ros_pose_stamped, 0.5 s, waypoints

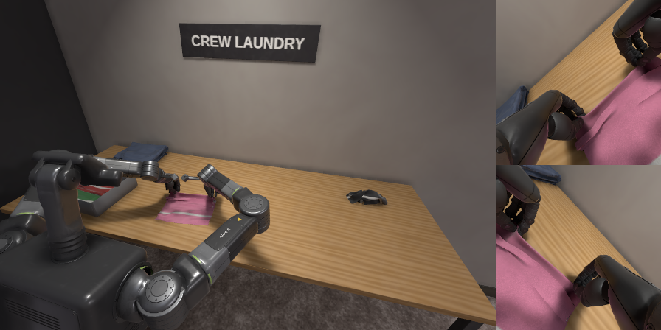R 659 -62 42, 4 1 -100, 95 32 4, 0, tips 16 50 120, 17 59 126, 4 49 122, -13 50 122, -28 52 109. L 627 116 42, 4 0 -100, -100 2 -4, 0, tips 16 -51 120, 25 -58 127, 3 -56 126, -13 -49 122, -28 -51 109. Base. Camera -155 -466 733, 84 22 -50, 27 -96 2
right_pose: {position: {x: 0.6594, y: -0.0616, z: 0.0418}, orientation: {x: 0.582, y: 0.813, z: 0.017, w: 0.012}}
right_gripper: {position: 0.0000}
right_thumb: {thumb_x: 0.0163, thumb_y: 0.0496, thumb_z: 0.1202}
right_index: {index_x: 0.0166, index_y: 0.0589, index_z: 0.1258}
right_middle: {middle_x: 0.0044, middle_y: 0.0492, middle_z: 0.1222}
right_ring: {ring_x: -0.0127, ring_y: 0.0497, ring_z: 0.1218}
right_little: {little_x: -0.0281, little_y: 0.0517, little_z: 0.1094}
left_pose: {position: {x: 0.6271, y: 0.1160, z: 0.0423}, orientation: {x: -0.702, y: 0.712, z: -0.014, w: 0.014}}
left_gripper: {position: 0.0000}
left_thumb: {thumb_x: 0.0160, thumb_y: -0.0508, thumb_z: 0.1204}
left_index: {index_x: 0.0253, index_y: -0.0585, index_z: 0.1270}
left_middle: {middle_x: 0.0029, middle_y: -0.0556, middle_z: 0.1259}
left_ring: {ring_x: -0.0126, ring_y: -0.0492, ring_z: 0.1219}
left_little: {little_x: -0.0280, little_y: -0.0508, little_z: 0.1091}
base: {forward: 0.0000, left: 0.0000, turn_left: 0.000}

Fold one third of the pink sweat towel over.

right_pose: {position: {x: 0.6488, y: -0.0640, z: 0.0605}, orientation: {x: 0.582, y: 0.813, z: 0.021, w: 0.016}}
right_thumb: {thumb_x: 0.0190, thumb_y: 0.0707, thumb_z: 0.1080}
right_index: {index_x: 0.0200, index_y: 0.0368, index_z: 0.1166}
right_middle: {middle_x: 0.0049, middle_y: 0.0454, middle_z: 0.1202}
right_ring: {ring_x: -0.0127, ring_y: 0.0496, ring_z: 0.1218}
right_little: {little_x: -0.0280, little_y: 0.0516, little_z: 0.1094}
left_pose: {position: {x: 0.6157, y: 0.1136, z: 0.0592}, orientation: {x: -0.701, y: 0.712, z: -0.019, w: 0.017}}
left_thumb: {thumb_x: 0.0197, thumb_y: -0.0728, thumb_z: 0.1074}
left_index: {index_x: 0.0193, index_y: -0.0353, index_z: 0.1169}
left_middle: {middle_x: 0.0044, middle_y: -0.0449, middle_z: 0.1200}
left_ring: {ring_x: -0.0126, ring_y: -0.0482, ring_z: 0.1219}
left_little: {little_x: -0.0279, little_y: -0.0507, little_z: 0.1091}
base: {forward: 0.0000, left: -0.0001, turn_left: 0.000}
